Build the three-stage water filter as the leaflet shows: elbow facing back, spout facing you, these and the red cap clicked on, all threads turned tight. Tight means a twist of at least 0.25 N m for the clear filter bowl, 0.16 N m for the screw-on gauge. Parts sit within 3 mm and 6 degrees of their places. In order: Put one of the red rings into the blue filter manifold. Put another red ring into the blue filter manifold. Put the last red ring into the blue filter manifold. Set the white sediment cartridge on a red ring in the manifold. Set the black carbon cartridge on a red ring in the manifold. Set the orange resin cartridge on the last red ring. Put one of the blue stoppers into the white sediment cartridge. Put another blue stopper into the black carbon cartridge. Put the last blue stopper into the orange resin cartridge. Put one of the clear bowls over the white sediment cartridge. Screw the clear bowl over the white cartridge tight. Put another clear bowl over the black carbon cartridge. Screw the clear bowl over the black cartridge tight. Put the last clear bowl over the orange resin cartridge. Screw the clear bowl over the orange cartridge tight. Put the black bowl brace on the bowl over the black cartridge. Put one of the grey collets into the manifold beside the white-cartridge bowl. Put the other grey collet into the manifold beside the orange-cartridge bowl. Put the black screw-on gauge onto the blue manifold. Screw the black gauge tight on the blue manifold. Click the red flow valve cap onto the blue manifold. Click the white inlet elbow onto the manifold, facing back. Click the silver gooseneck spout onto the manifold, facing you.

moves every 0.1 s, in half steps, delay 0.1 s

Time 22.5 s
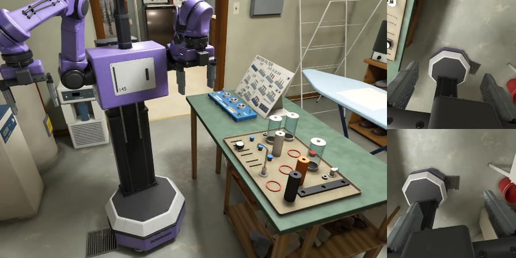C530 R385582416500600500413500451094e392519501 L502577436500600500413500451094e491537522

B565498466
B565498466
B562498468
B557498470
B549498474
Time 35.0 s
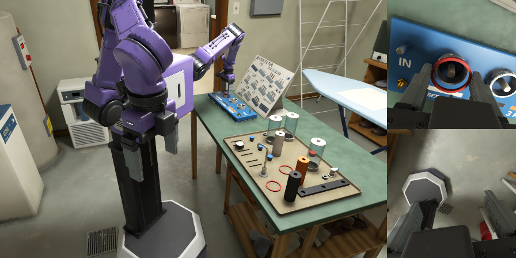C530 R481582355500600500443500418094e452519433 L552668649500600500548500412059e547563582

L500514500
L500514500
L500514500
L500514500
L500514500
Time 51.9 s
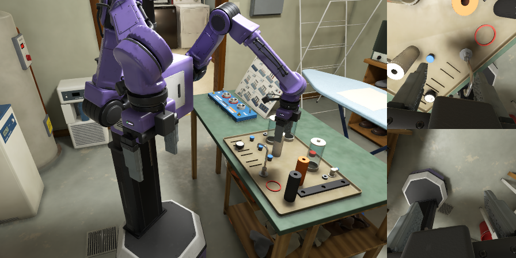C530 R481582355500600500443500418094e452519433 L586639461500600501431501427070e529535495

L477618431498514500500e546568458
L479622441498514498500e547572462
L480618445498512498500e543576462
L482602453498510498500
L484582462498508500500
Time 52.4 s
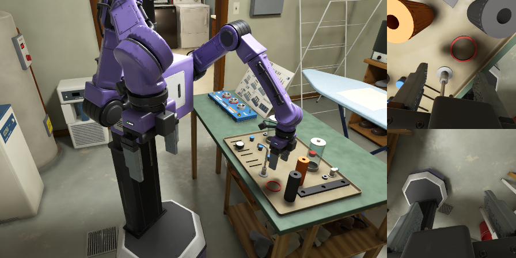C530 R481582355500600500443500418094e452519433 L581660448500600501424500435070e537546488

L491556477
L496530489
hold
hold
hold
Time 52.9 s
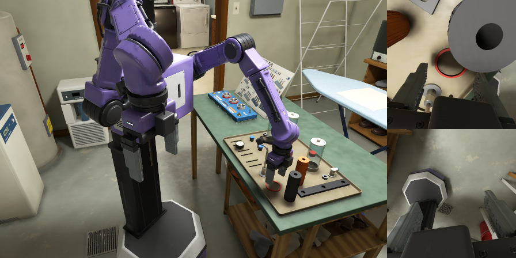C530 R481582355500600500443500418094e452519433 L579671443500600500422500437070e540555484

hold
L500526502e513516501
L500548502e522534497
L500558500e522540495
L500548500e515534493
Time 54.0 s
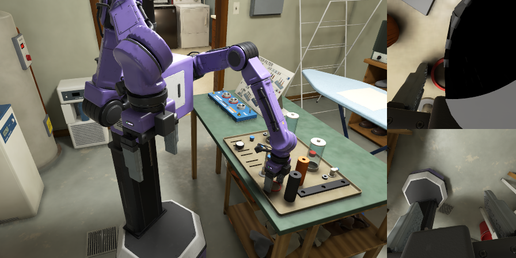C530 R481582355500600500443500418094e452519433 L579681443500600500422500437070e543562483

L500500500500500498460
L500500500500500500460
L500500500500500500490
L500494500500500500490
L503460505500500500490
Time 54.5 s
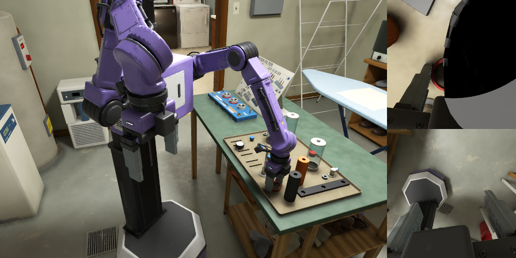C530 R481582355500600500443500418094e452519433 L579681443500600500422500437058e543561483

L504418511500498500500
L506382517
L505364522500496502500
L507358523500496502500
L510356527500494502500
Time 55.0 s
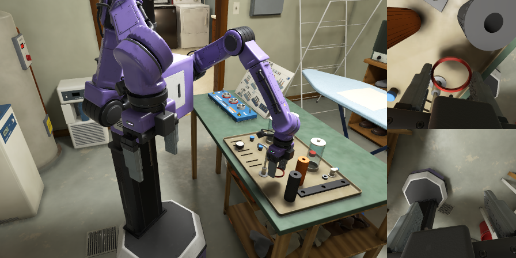C530 R481582355500600500443500418094e452519433 L581659446501600499423500436058e539546490

L511364532502494502500
L516376546502492502500
L522412575502486502500
L530448606500480502500
L536480631500476500500
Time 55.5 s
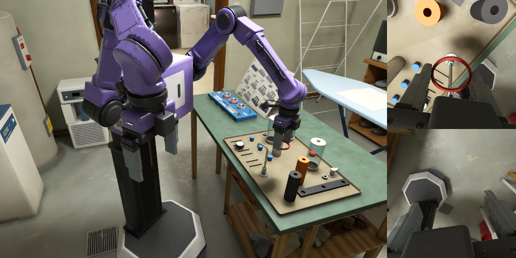C530 R481582354500600500443500418094e452519433 L584637456500600500427500431058e533534500

L536494644500474500500
L531502649500474500500
L527502650502474500500
L521504651502474502500
L516504652502472502500
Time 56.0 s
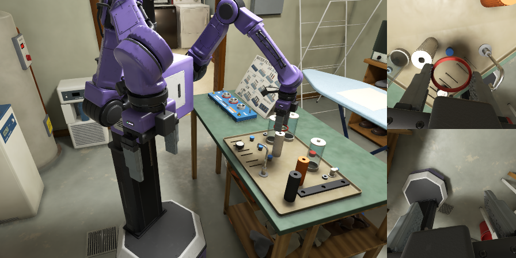C530 R481582355500600500443500418094e452519433 L591636488500600499443500418058e534526518

L512504653502472502500
L508504654500474500500
L501504653500474500500
L496504654502474500500
L491506653502472500500
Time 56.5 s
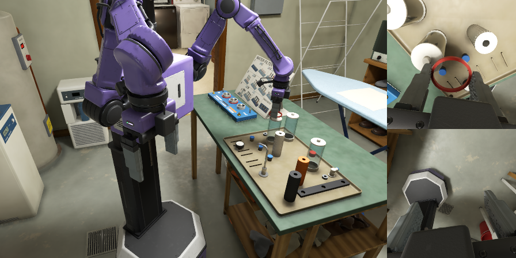C530 R481582355500600500443500418094e452519433 L593637517500600499458499409058e534524530

L487512652502474500500
L482522647502474500500e501502535
L479532645502474500500e512508516
L475540642502474502500e522514510
L472544639502474502500e527520521
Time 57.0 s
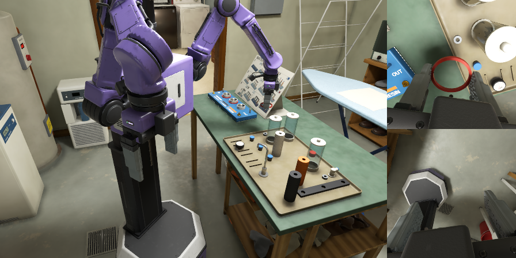C530 R481582355500600500443500418094e452519433 L589642551500600499478499403058e534525541

L469546637502474500500e531524530
L465548636502476500500e532526536
L461548635502476500500e533530540
L458548631502476500500e531534549
L453548626502474500500e529536549
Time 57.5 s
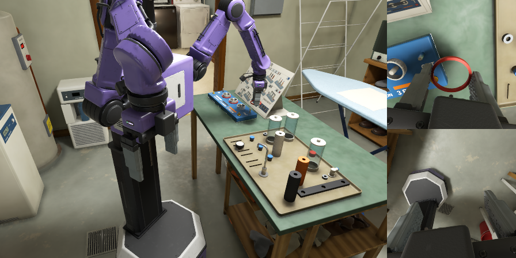C530 R481582355500600500443500418094e452519433 L582652578500600499495499400058e540530550

L452548622502474500500e529540551
L451550617502476500500e527544552
L453552606502478500500e525548552
L462550584502482500500e524546544
L472544559502488500500e518538535
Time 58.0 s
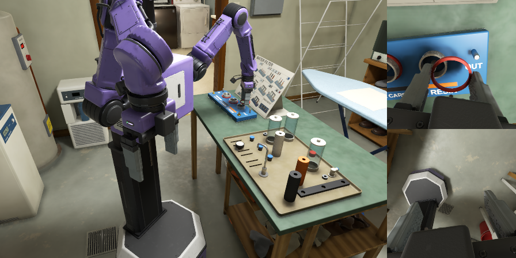C530 R481582355500600500443500418094e452519433 L573662600500600499511499401058e544537559

L484530532502492500500e511524522
hold
L497504505
hold
hold
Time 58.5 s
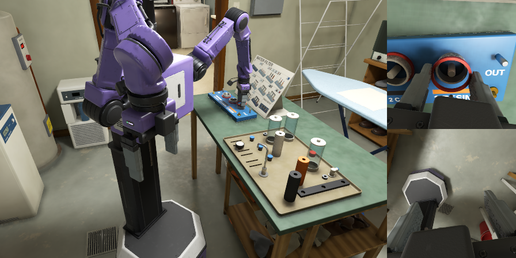C530 R481582355500600500443500418094e452519433 L570666606500600500516500401058e547543564

hold
L500502498
L502506498
L502512498
L500514498
L500514498
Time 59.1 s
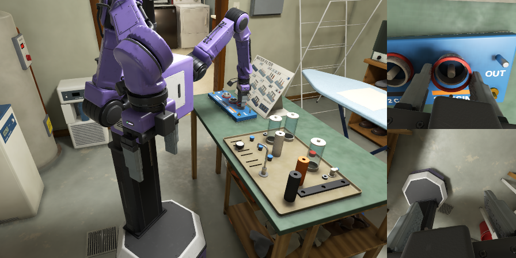C530 R481582355500600500443500418094e452519433 L570668605500600499516499401058e547543564

L500514500
L500514500
L500514500
L500514500
L500516500
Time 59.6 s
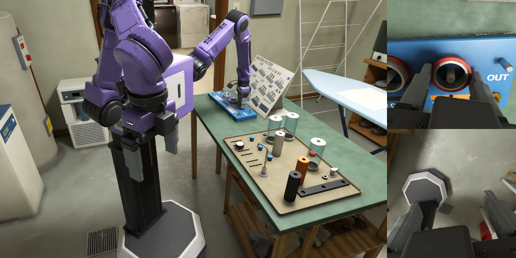C530 R481582355500600500443500418094e452519433 L570671605500600499516499401058e548545565

L500516500
L500514500
L500510500
L500508500
hold
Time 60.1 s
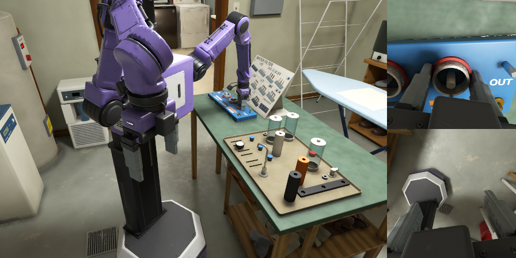C530 R481582355500600500443500418094e452519433 L570674605500600500516499401058e548547567

hold
hold
L500502500500500500512
hold
hold
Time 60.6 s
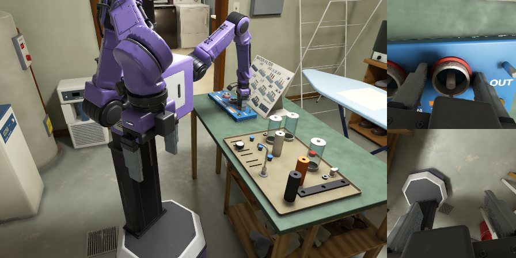C530 R481582355500600500443500418094e452519433 L570674605500600500516500401070e549547567

hold
L500492498
L501458496
L507422486
L520404461
L535406433
L546424407
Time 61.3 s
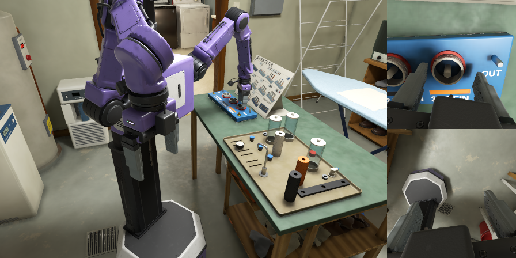C530 R481582355500600500443500418094e452519433 L572662602501600500516500401070e546538558

L553440391
L553452381
L554456376
L549458373e489480400
L545456372
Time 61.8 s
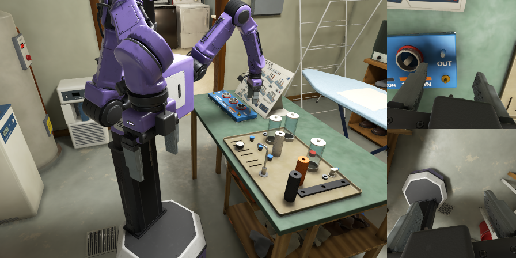C530 R481582355500600500443500418094e452519433 L582651581500600500516500401070e544532541

L542458369
L540458367
L535460366
L531462365
L526468362
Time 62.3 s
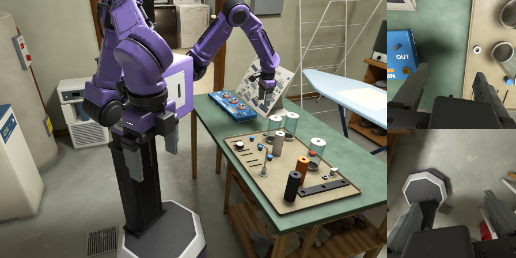C530 R481582355500600500443500418094e452519433 L591641552500600500516500401070e538529518

L524474360e468506425
L521482357
L517486357
L511492357
L507500360
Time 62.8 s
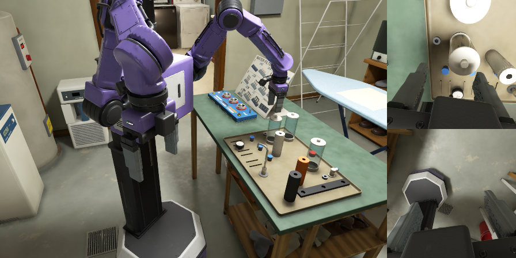C530 R481582355500600500443500418094e452519433 L596636523500600501516500401070e531530503

L504522371e492518463
L501544387e508524470
L499554416e516524478
L500548443e520520488
L500532469e514510497
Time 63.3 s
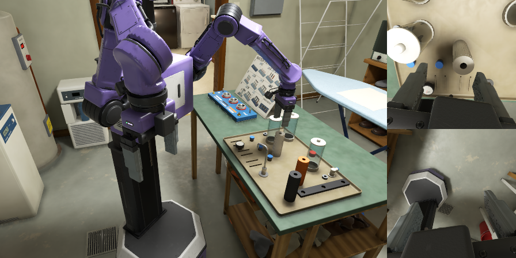C530 R481582354500600500443500418094e452519433 L596643499500600501516501401070e531535496

Le509504502
hold
L500500498
hold
L500500500500500500486
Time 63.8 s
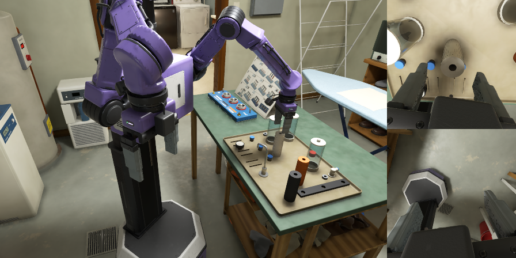C530 R481582355500600500443500418094e452519433 L596645497500600500516500401070e532536496

L500518500
L500546498
L502570498
L502582498
L502576500
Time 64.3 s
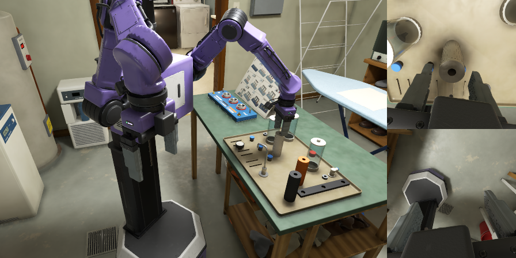C530 R481582355500600500443500418094e452519433 L596651496500600500516500401056e536538496

L498560500
L498538500
hold
hold
hold
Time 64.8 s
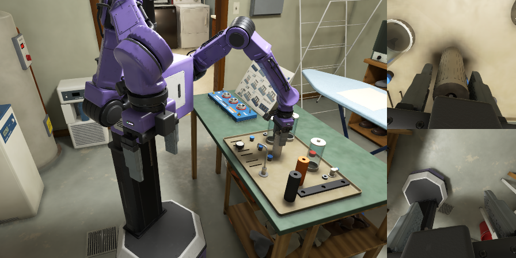C530 R481582355500600500443500418094e452519433 L596663496500600500515500401056e542544495

L500500500500500500460
L500500502500500500460
L500500502500500500460
L500500500500500500490
L500500500500500500490
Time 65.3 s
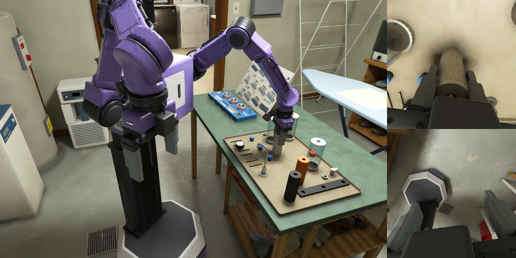C530 R481582355500600500443500418094e452519433 L596663496500600500515500401040e542544495

L500474500500500500490
L500434500
L501394504
L501368512e433440514
L500358520e432442518
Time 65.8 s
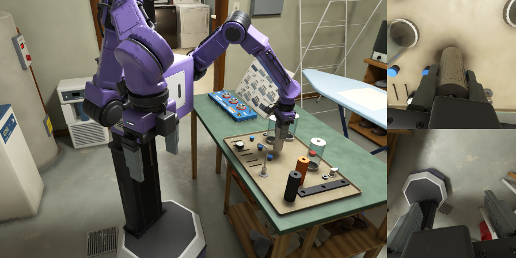C530 R481582355500600500443500418094e452519433 L596649497500600500515500401040e535537497

L501356526500498500500
L502358530
L503358534
L503368542500496502500
L504384556
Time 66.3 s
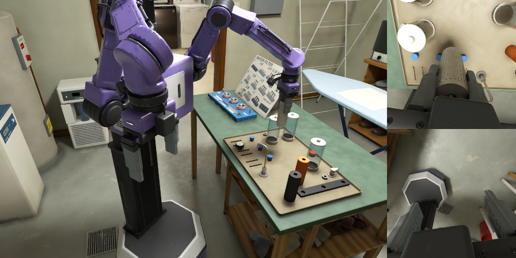C530 R481582355500600500443500418094e452519433 L597622502501600500516499401040e524528502

L503418581500494502500e481476537
L504458607500492502500
L502492626500492500500
L498510637502492500500
L493520642502492500500
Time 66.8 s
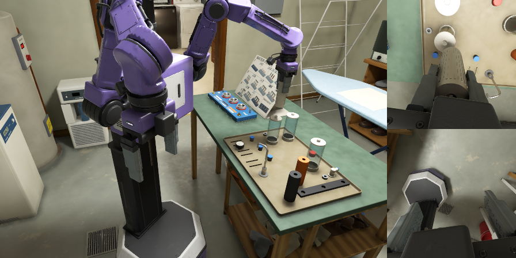C530 R481582355500600500443500418094e452519433 L597610522500600499521499402040e520522510

L489522643502490500500e528500537
L485526642502490500500e533506530
L483528643502490500500e535508529
L479530643502492500500e539512531
L473530645502492500500e539512541
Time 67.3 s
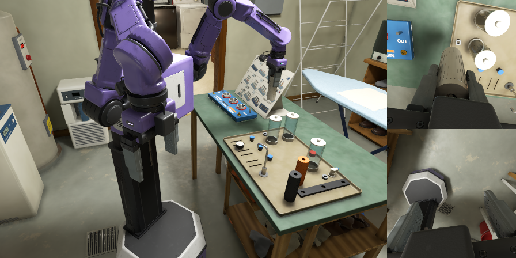C530 R481582355500600500443500418094e452519433 L595615551500600499527499404040e526522519

L469530645502492500500e536510554
L463530645502490500500e538512555
L459530644502490500500e541518557
L456528642502490500500e535520562
L452528641502492500500e539524561
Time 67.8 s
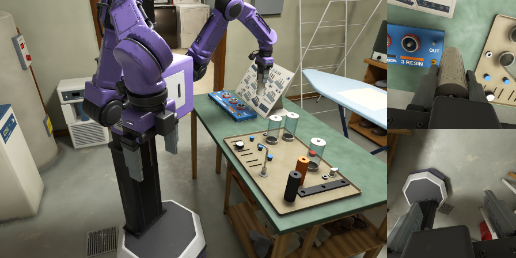C530 R481582355500600500443500418094e452519433 L587622584500600499534499406040e535525533

L448528642502492500500e537528568
L444530641502492500500e532528575
L439530639502490500500e532536575
L435530636502490500500e527538578
L430530635502492502500e530546573
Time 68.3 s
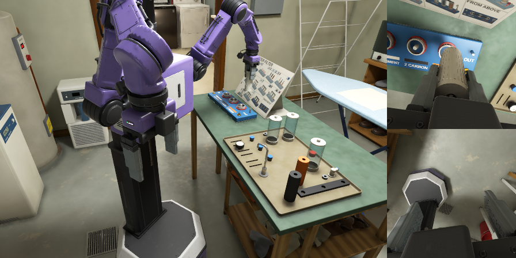C530 R481582355500600500443500418094e452519433 L576628613501600499540499408040e542532548

L427528632502492502500e521548579
L423528629502492500500e522554577
L421530623502492500500e514558579
L420532617502492500500e512562577
L431532598502492500500e504556569
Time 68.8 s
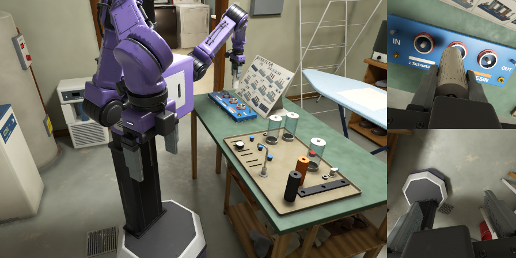C530 R481582355500600500443500418094e452519433 L562634637500600499545499411040e545540562

L445528577e503550554
L463520549e503536534
L481510526
hold
L498500502502498500500
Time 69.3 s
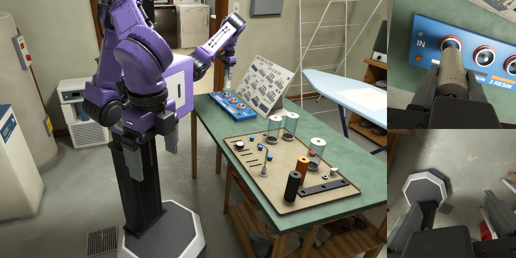C530 R481582355500600500443500418094e452519433 L552639649500600499548499412040e546550573

hold
hold
L500518500
L500538500
L500548500
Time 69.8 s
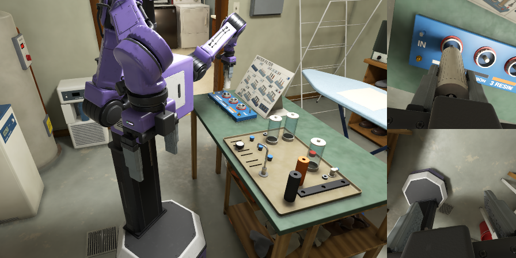C530 R481582355500600500443500418094e452519433 L552640649500600500548500412040e546550573

L500544500
L500528500
hold
hold
hold
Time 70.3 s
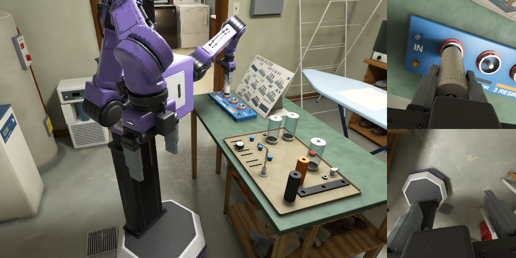C530 R481582355500600500443500418094e452519433 L552647649500600500548499412040e547553575

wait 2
L500502500
L500506498
L500510498502500502500
L500512498
L500514500
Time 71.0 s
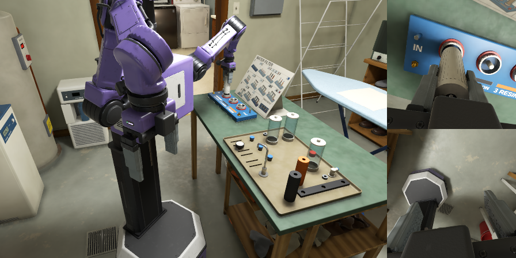C530 R481582355500600500443500418094e452519433 L552649649500600500548500412040e547554575

L500514500
L500514500
L500514500
L500514500
L500514500
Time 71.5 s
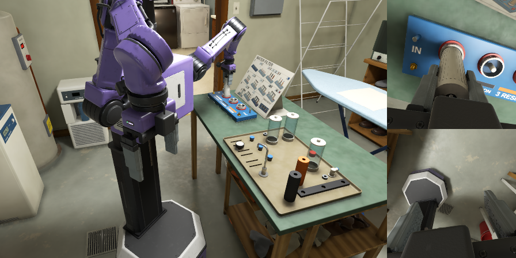C530 R481582355500600500443500418094e452519433 L552651649500600501548501412040e547555576

L500514500
L500514500
L500514500
L500512500
L500510500
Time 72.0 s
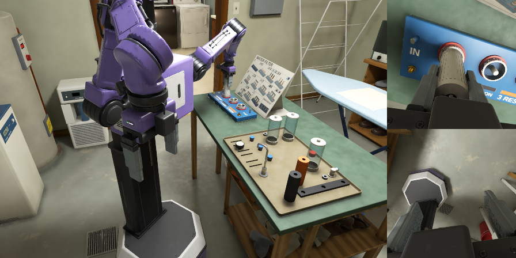C530 R481582355500600500443500418094e452519433 L552655649500600501548501412040e548557577

L500508500
hold
hold
L500502500500500500516
hold
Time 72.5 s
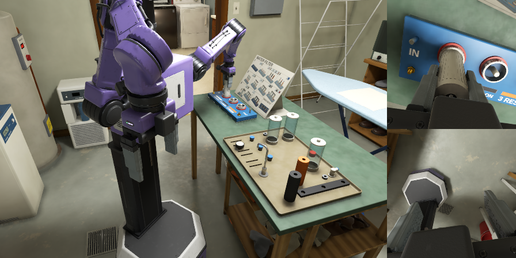C530 R481582355500600500443500418094e452519433 L552656649500600501548501412056e548557577

hold
hold
L500486498
L500450498
L502410498
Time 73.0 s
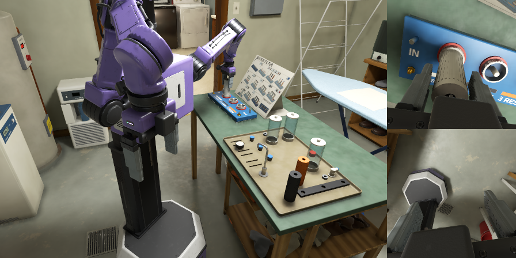C530 R481582355500600500443500418094e452519433 L552655649500600501548501412056e548557577

L503380495
L509376486e497448456
L526400466498502500500e503454448
L545434442e512462438
L565470419498504500500e517468427
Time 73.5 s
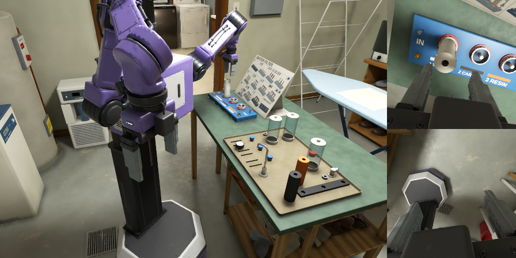C530 R481582355500600500443500418094e452519433 L556632645500600501548501412056e547545567

L573492401e522474420
L577502390e523478413
L576506384500504500500e518480412
L575508380e514484411
L572510377e510486410
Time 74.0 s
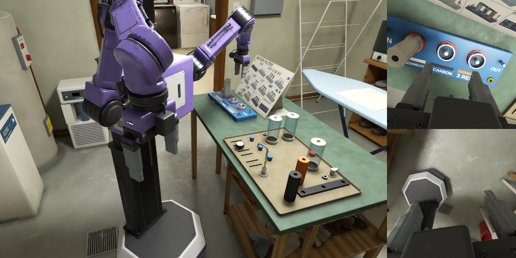C530 R481582355500600500443500418094e452519433 L570631625500600501546501411056e551541553

L569508373498504500500e507490409
L567508372e502492410
L564508368498504500500e497494409
L562508365e491496410
L559508363498504498500e487498411
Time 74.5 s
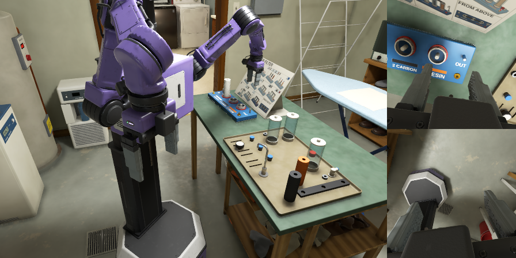C530 R481582355500600500443500418094e452519433 L584633599500600501544501410056e552539533

L554508360
L552508358
L547508355498504500500
L543508354e472506416
L538508351e471510418
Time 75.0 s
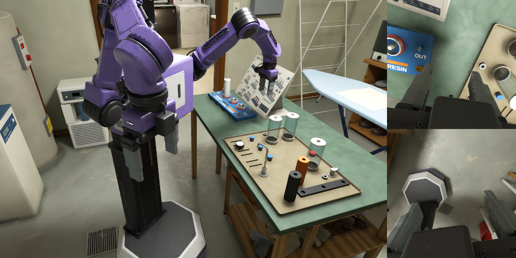C530 R481582355500600500443500418094e452519433 L595635569500600501542501409056e549539514

L536508349500504500500e467512421
L532508348e462512428
L527508347e461514432
L523508348498504498500e461510443
L519508347e463494469
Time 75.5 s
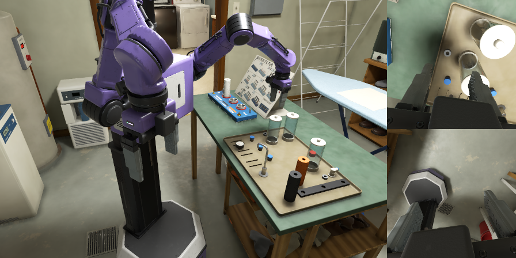C530 R481582355500600500443500418094e452519433 L603637535500600501540501408056e540542495

L515508346498504500500e468478494
L511506347e476470511
L507506347498504500500e485472517
L503508346e490482512
L498510345498504498500e495494503
